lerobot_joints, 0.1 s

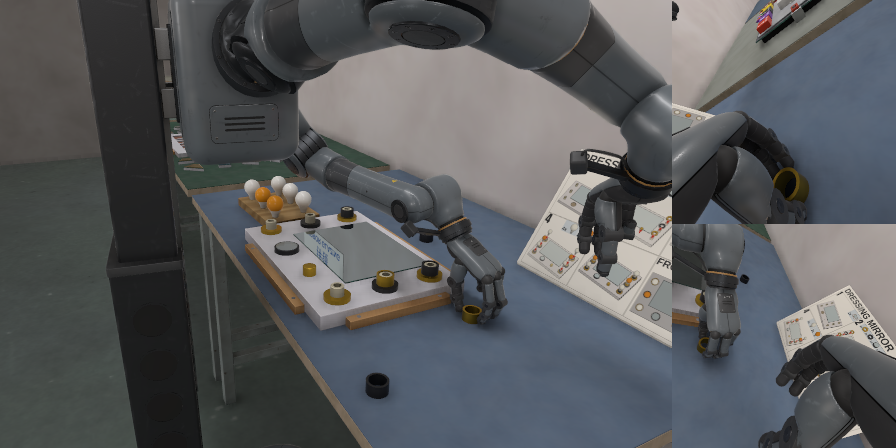R joints 47 101 -62 110 128 -44 -54, 498 -362 211, 0 0 -100, 51 86 0, 51, tips 17 13 124, 27 81 125, 6 80 125, -13 40 66. L joints 30 11 -67 89 24 -51 11, 442 -168 21, 1 -3 -100, -44 90 -3, 34, tips 17 -20 124, 26 -71 125, 6 -69 125, -13 -40 67. Torso joints 739. Base. Camera -57 -872 507, 29 89 -36, 95 -31 1
{"right_j1.pos": 47.5, "right_j2.pos": 100.6, "right_j3.pos": -62.2, "right_j4.pos": 110.0, "right_j5.pos": 128.1, "right_j6.pos": -44.3, "right_j7.pos": -54.5, "right_grip.pos": 53, "right_thumb_x.pos": 16.6, "right_thumb_y.pos": 12.8, "right_thumb_z.pos": 123.6, "right_index_x.pos": 26.6, "right_index_y.pos": 80.6, "right_index_z.pos": 125.1, "right_middle_x.pos": 5.6, "right_middle_y.pos": 80.2, "right_middle_z.pos": 124.5, "right_ring_x.pos": -13.1, "right_ring_y.pos": 40.2, "right_ring_z.pos": 66.4, "left_j1.pos": 29.6, "left_j2.pos": 11.3, "left_j3.pos": -66.7, "left_j4.pos": 88.9, "left_j5.pos": 24.3, "left_j6.pos": -50.6, "left_j7.pos": 10.8, "left_grip.pos": 35, "left_thumb_x.pos": 17.0, "left_thumb_y.pos": -19.7, "left_thumb_z.pos": 123.8, "left_index_x.pos": 25.7, "left_index_y.pos": -70.7, "left_index_z.pos": 125.2, "left_middle_x.pos": 5.6, "left_middle_y.pos": -68.8, "left_middle_z.pos": 125.0, "left_ring_x.pos": -13.1, "left_ring_y.pos": -40.3, "left_ring_z.pos": 66.7, "t1.pos": 739.4, "forward.pos": 0.0, "left.pos": 0.0, "turn_left.pos": 0.0}

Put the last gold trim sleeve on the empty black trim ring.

{"right_j1.pos": 47.5, "right_j2.pos": 100.5, "right_j3.pos": -62.2, "right_j4.pos": 110.0, "right_j5.pos": 128.1, "right_j6.pos": -44.3, "right_j7.pos": -54.5, "right_grip.pos": 54, "right_thumb_x.pos": 16.6, "right_thumb_y.pos": 12.9, "right_thumb_z.pos": 123.6, "right_index_x.pos": 26.5, "right_index_y.pos": 80.7, "right_index_z.pos": 125.0, "right_middle_x.pos": 5.6, "right_middle_y.pos": 80.3, "right_middle_z.pos": 124.5, "right_ring_x.pos": -13.3, "right_ring_y.pos": 40.0, "right_ring_z.pos": 65.6, "left_j1.pos": 29.6, "left_j2.pos": 11.3, "left_j3.pos": -66.7, "left_j4.pos": 88.9, "left_j5.pos": 24.3, "left_j6.pos": -50.5, "left_j7.pos": 10.8, "left_grip.pos": 15, "left_thumb_x.pos": 17.0, "left_thumb_y.pos": -24.7, "left_thumb_z.pos": 123.8, "left_index_x.pos": 24.7, "left_index_y.pos": -63.7, "left_index_z.pos": 125.2, "left_middle_x.pos": 5.6, "left_middle_y.pos": -62.8, "left_middle_z.pos": 125.0, "left_ring_x.pos": -13.2, "left_ring_y.pos": -40.5, "left_ring_z.pos": 66.5, "t1.pos": 739.4, "forward.pos": 0.0, "left.pos": 0.0, "turn_left.pos": 0.0}
